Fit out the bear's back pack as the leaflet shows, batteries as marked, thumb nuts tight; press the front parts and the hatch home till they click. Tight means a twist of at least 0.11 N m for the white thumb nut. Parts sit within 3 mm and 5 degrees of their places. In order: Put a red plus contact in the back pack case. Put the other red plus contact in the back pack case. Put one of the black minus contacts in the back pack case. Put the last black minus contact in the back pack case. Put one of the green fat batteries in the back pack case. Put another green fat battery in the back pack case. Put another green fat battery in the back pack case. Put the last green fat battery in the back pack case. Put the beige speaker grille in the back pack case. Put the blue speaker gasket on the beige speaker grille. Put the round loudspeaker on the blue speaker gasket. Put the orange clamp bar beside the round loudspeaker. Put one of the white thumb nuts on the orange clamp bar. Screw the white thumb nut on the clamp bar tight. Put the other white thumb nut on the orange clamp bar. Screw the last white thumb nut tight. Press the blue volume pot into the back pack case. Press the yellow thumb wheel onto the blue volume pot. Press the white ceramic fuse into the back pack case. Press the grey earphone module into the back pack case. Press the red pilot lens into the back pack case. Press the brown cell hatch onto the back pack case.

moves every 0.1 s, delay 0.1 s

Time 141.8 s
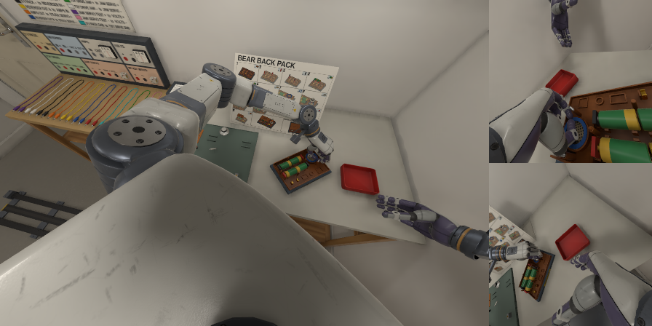C560 R604619284417541538555560557096t515488623i521606624m504606625r487607622l472604602e617575170 L578649342512599490418515555000t518464606i520447608m506455562r490458556l478458551e479574360 E547560

hold
hold
Lt501494497r500499500
Lt500497499i500503499
Lt500501500i500499500r500501500
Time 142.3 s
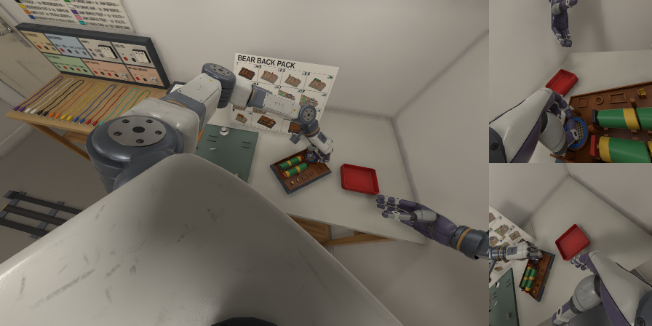C560 R604619284417541538555560557096t515488623i521606624m504606625r487607622l472604602e617575170 L578649342512599490418515555000t518464606i520447608m506455562r490457556l478458551e479574360 E547560

Lt500503500i500497500r500501500
Lt500504500i500496500
Lt500501500i499495500m500501503r500501502l500501502
Lt500499500m500502507r500501503l500501503
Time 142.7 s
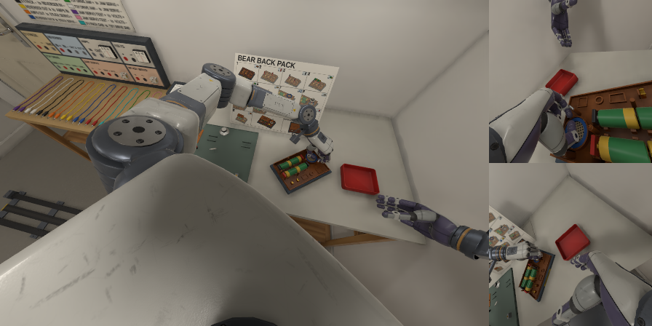C560 R604619284417541538555560557096t515488623i521606624m504606625r487607622l472604602e617575170 L578649342512599490418515555002t518466606i519444608m506455563r490458556l478458551e479574360 E547560

Lm500502507r500501507l501502506
Lm500500506r500501506l501501503
L500496500m500499505l501502503
L500491500m500500502r500500502l501501503
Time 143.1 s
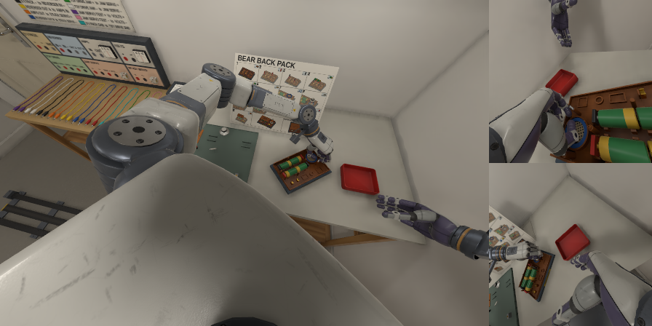C560 R604619284417541538555560557096t515488623i521606624m504606625r487607622l472604602e617575170 L578649342512599490418515555001t518465606i519441608m506457571r490460563l478460556e479574360 E547560

L500483500m500500502r500500502
L500476500r500500502l500500502
L500473500
L500475500m500500501l500500501
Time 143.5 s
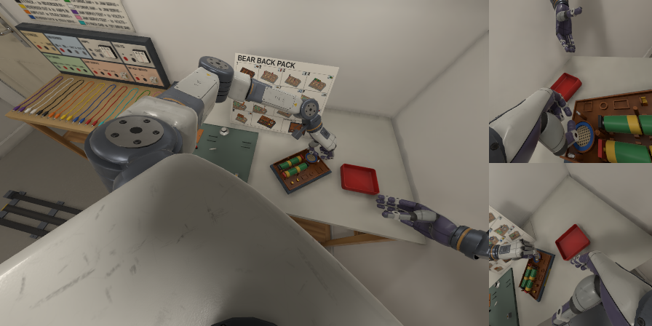C560 R604619284417541538555560557096t515488623i521606624m504606625r487607622l472604602e617575170 L578642342512599490418515555001t518465606i519441608m506457574r490460566l479461559e478570361 E547560

L500483500
hold
hold
hold
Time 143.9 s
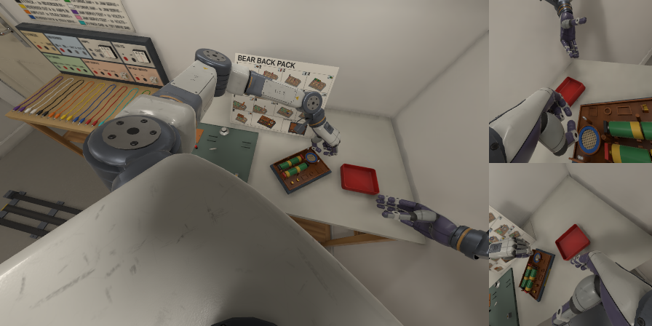C560 R604619284417541538555560557096t515488623i521606624m504606625r487607622l472604602e617575170 L578636342512599490418515555001t518465606i519441608m506457574r490460566l479461560e477566362 E547560

L494500502500498500500t500508500i499492499
L485500506500496501500t499511501i498488500
L474501511501494501500t499511501
L464502515501492501500t499506500i499495500
L453502519501489501500
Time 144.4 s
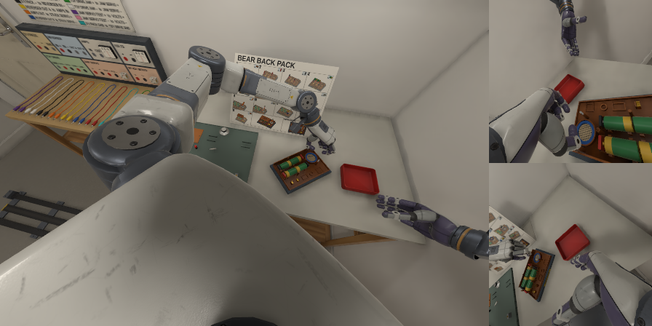C560 R604619284417541538555561557096t515488623i521606624m504606625r487607622l472604602e617575170 L572636344511599492415514551017t517475607i517430608m506457574r490460566l479461560e471564363 E547560

L446502522501486502500
L441503524501485503500
L439503525501485503500
L438503525501485503500
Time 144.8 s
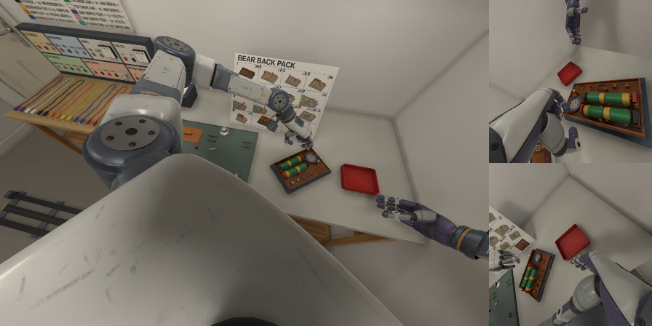C560 R604619284417541538555560557096t515488623i521606624m504606625r487607622l472604602e617575170 L551637353510599495407511534020t517477607i517429608m506457574r490460566l479461560e450559363 E547560

L439503525501485503500
L439503525501485503500
L439502525500485502500
L438503526500484503500
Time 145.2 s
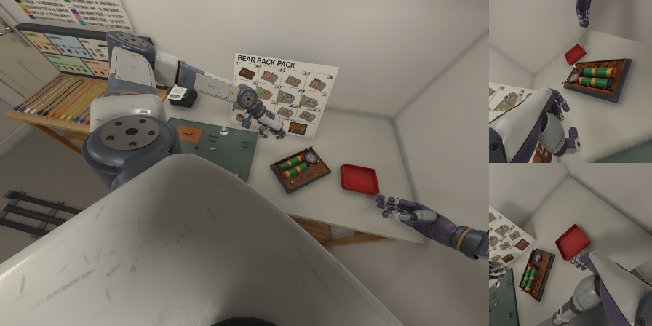C560 R604619284417541538555560557096t515488623i521606624m504606625r487607622l472604602e617575170 L526638364507600499401507514020t516477607i517429608m506457574r490460566l479461560e428554356 E547560

L438503526500484503500
L440503525500485503500
L440503526500485503500
L444503524500486503500
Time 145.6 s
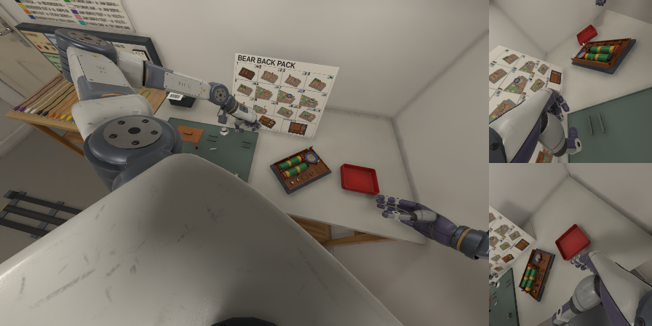C560 R604619284417541538555560557096t515488623i521606624m504606625r487607622l472604602e617575170 L500639374504600500400504491020t516477607i517429608m506457574r490460566l479461560e411549346 E547560

L450502521500488503500
L462502516500491502500
L473501512500493501500e489498490
L483501508500496501500e493501494
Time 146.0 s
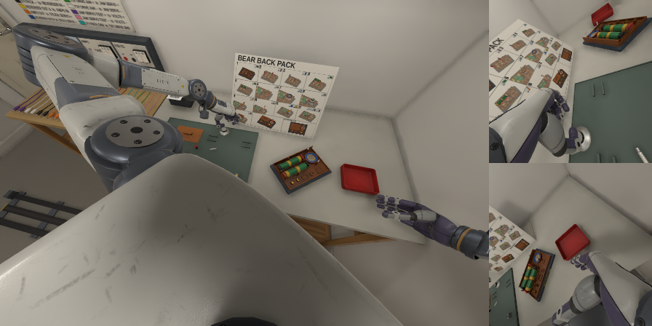C560 R604619284417541538555560557096t515488623i521606624m504606625r487607622l472604602e618575170 L480640382501600500403501474020t516477607i517429608m506457574r490460566l479461560e403545338 E547560

L490500505500498501500
hold
L498501500
hold
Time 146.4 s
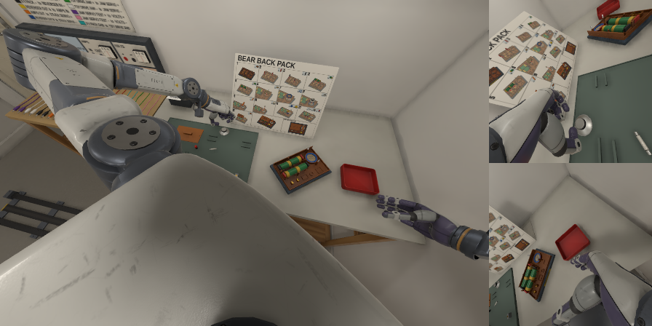C560 R604619284417541538555560557096t515488623i521606624m504606625r487607622l472604602e617575170 L475640385500600500405500470020t516477607i517429608m506457574r490460566l479461560e401545336 E547560

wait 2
L500503500
L501507500
L501512500
L501515501
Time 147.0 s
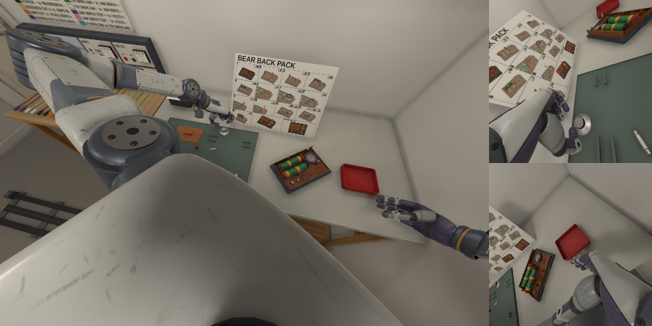C560 R604619285417541538555560557096t515488623i521606624m504606625r487607622l472604602e617575170 L475642385500600500405500470020t516477607i517429608m506457574r490460566l479461560e402545336 E547560

L500516501
L500517500
L500514500
L500511500
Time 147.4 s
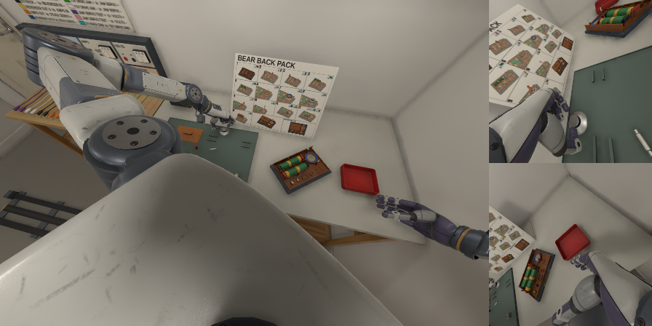C560 R604619284417541538555560557096t515488623i521606624m504606625r487607622l472604602e617575170 L475648385500600500405500470020t516477607i517429608m506457574r490460566l479461560e404547339 E547560

L500507500500499500500
L500504500
L500502500
hold
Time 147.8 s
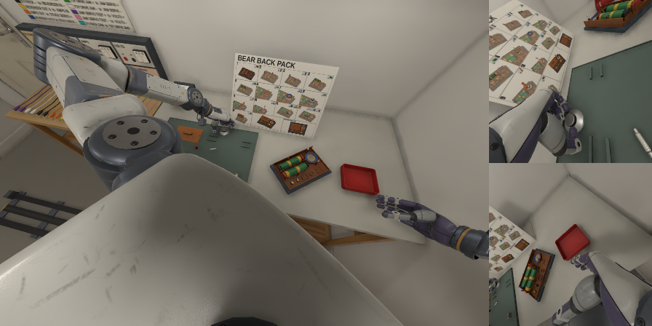C560 R604619284417541538555560557096t515488623i521606624m504606625r487607622l472604602e617575170 L475652385500600500405500469020t516477607i517429608m506457574r490460566l479461560e406548341 E547560

hold
hold
Lt501495500i501505500
hold
Li501505500
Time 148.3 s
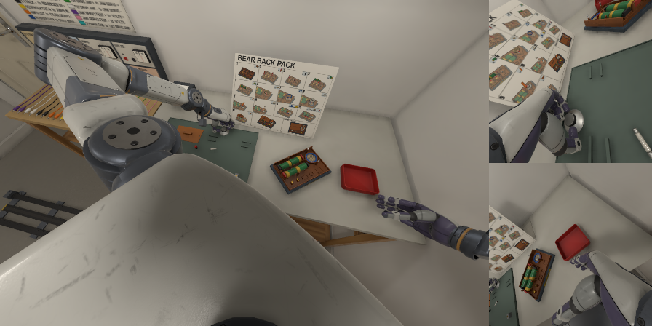C560 R604619284417541538555560557096t515488623i521606624m504606625r487607622l472604602e617575170 L475652385500600500405500469016t517475607i517432608m506457574r490460566l479461560e406548341 E547560

Lt500498500i500505500
Li500505500
Lt500502500i500501500
Lt500499498i501503498m500500499r500500499l500500499
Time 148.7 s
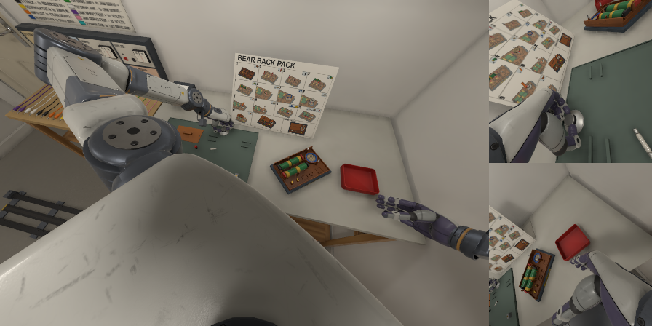C560 R604619284417541538555560557096t515488623i521606624m504606625r487607622l472604602e617575170 L475652385500600500405500469012t517473607i517436608m506457574r490460566l479461560e406548341 E547560

Lt500495498i501505497m500500497r500500497l500500497
Lt500492497i501507496l501500497
Lm500500497r500500497l501499497
Lt500495498i501507497m500500497r500500497l501499497
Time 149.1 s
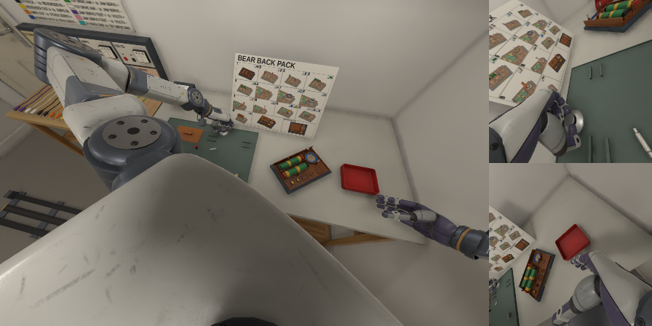C560 R604619285417541538555560557096t515488623i521606624m504606625r487607622l472604602e617575170 L475652385500600500405500469011t517472606i518436608m507457571r490460563l479461557e406548341 E547560

Lt500497499i501505498m500500497r500500497
Lm500500497r500500497l500500498
Lm500500497l500500498
Lm500500497r500499498l500499498
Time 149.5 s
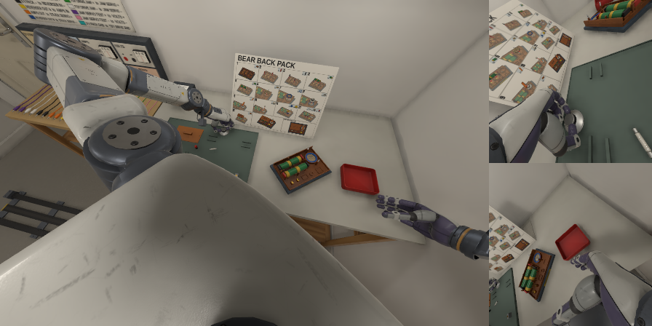C560 R604619285417541538555560557096t515488623i521606624m504606625r487607622l472604602e617575170 L475652385500600500405500469011t517472606i518435608m507457567r491460559l479460554e406548341 E547560

L500499500t500496498i501507497
L500494500500501500500t500495498m500499498r499499499l500499499
L503487499500503500500t500498499i501505498m500499498r499499499
L512481495500508500500
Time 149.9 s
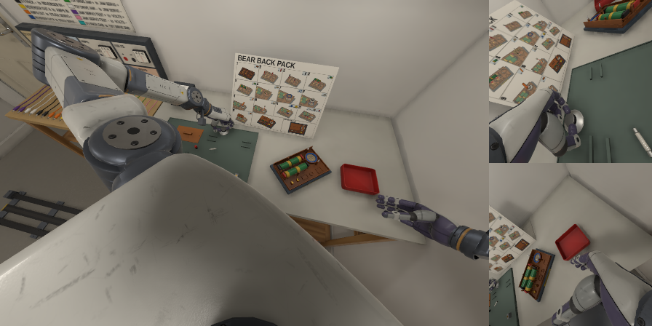C560 R604619284417541538555561557096t515488623i521606624m504606625r487607622l472604602e617575170 L475650385500600500405500470011t517472607i518436608m507456564r490459558l479459552e405548341 E547560

L524480490500515500500r500499499
L539484484500524500500m500500501
L550488480500531500500
L557491477500534500500
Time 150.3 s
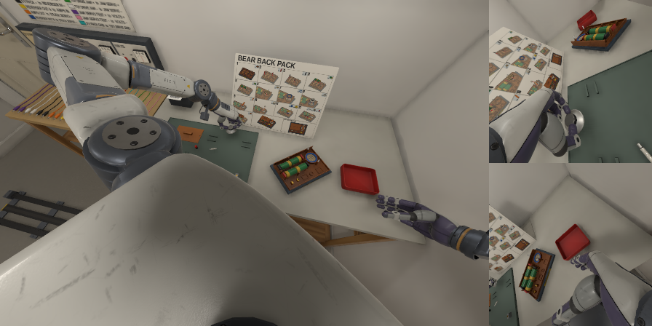C560 R604619285417541538556560557096t515488623i521606624m504606625r487607622l472604602e618575170 L487643380500600500400500495011t518472607i518436608m507456564r490458557l479459552e407548342 E547560

L559492476500536500500
L560493475499536500500e549507532
L559492475499536500500t500497498i501505498
L560491476500537500500m500500499r500499500
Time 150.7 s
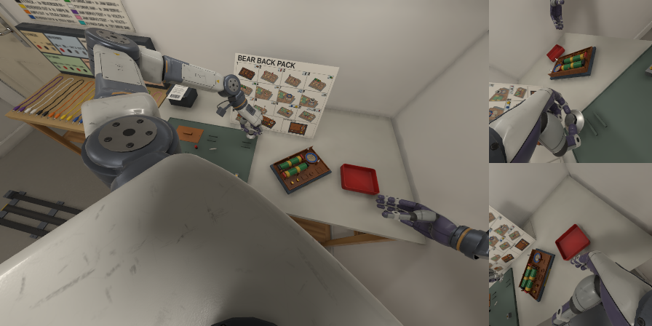C560 R604619284417541538555560557096t515488623i521606624m504606625r487607622l472604602e618574170 L511640370500600500411500545011t518472607i518436608m507456564r490458557l479459552e423552354 E547560

L559493475500536500500i501506498
L559493475500536500500t500496498r500499499
L559493475499536500500t500495498i501508497
L559492475499536500500t500494497i501509496m500499499l500499499
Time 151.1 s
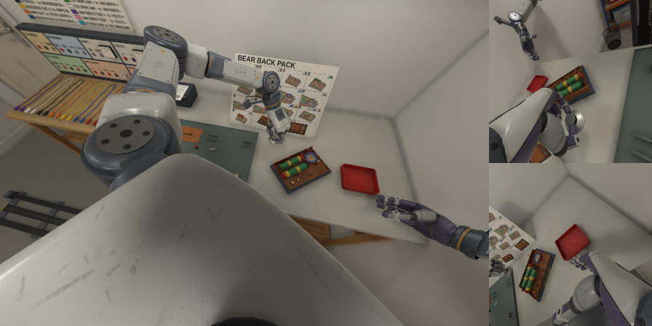C560 R604619284417541538555561557096t515488623i521606624m504606625r487607622l472604602e617574170 L535637360500600500445500584011t518472607i518436608m507456564r490457557l479459552e449554363 E547560

L559493475500536500500t500493496
L559493476501536500500t500492496i502510495
L558496476500535500500t500494497i502508496
L550506479500530500500t499497498i501506497
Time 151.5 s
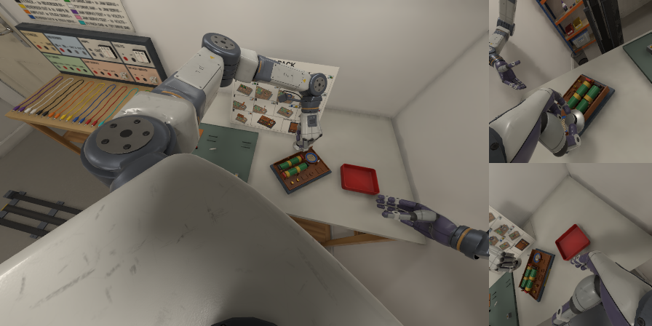C560 R604619284417541538555561557096t515488623i521606624m504606625r487607622l472604602e617575170 L559634350500600500494500600012t518472607i518436608m507455563r490457556l478458551e483558363 E547560

L538517483500523500500
L521523491501514500500t499496498
L507522497501506500500t500497498
L500516500i501505497m500501501l500501501
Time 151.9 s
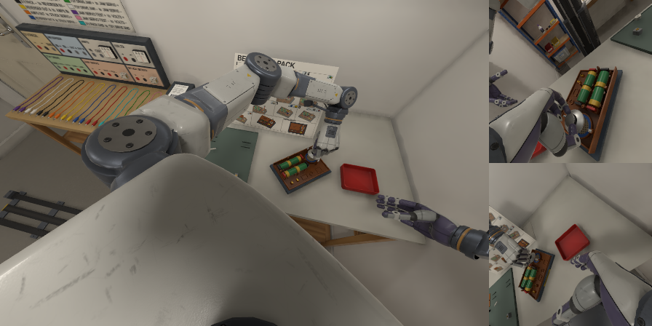C560 R604619285417541538555561557096t515488623i521606624m504606625r487607622l472604602e617574170 L572640344500600500523500597012t518472607i518436608m507455563r490457556l478458551e508564352 E547560

L499511500i501505498r500500501
L500505500
Lm500500501
hold
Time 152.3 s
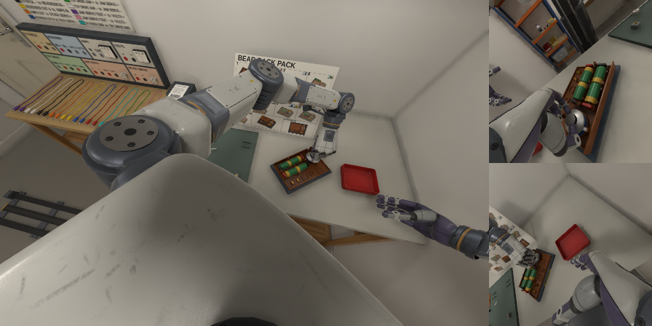C560 R604619284417541538555560557096t515488623i521606624m504606625r487607622l472604602e617575170 L573644344500600500523500597011t518472607i518436608m507456564r490457557l478459552e510566350 E547560

L500499500500501500500
hold
L500500500
hold
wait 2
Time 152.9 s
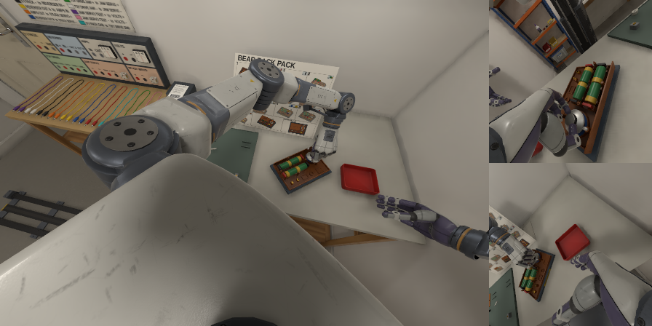C560 R604619284417541538555561557096t515488623i521606624m504606625r487607622l472604602e617575170 L573644344500600500524500597011t518472607i518436608m507455564r490457557l478459552e510566350 E547560

L500501501501500499500
L500502501504500498500
L500503501505500498500
L501504500
L500506500
